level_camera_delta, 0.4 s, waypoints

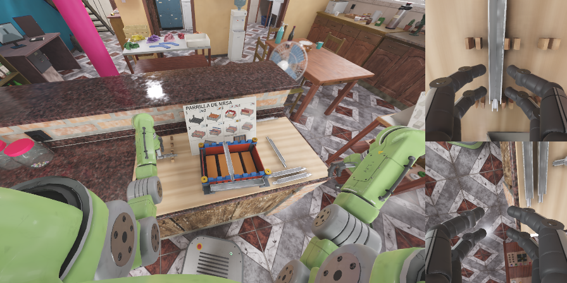R 522 556 244, 0 100 -1, -8 1 100, 31, tips 18 -23 146, 18 24 147, -18 23 146, -18 -23 146. L -312 690 463, 0 100 0, -20 0 98, 28, tips 19 22 146, 18 -22 146, -18 -21 146, -18 21 147. Base. Camera 1670, 0 78 63, 100 0 0

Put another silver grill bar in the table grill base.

R500500500500500500501t500500500i500500500m500500500r500500500 L500526499t500499500i500500500m500500500r500500500 B500500500
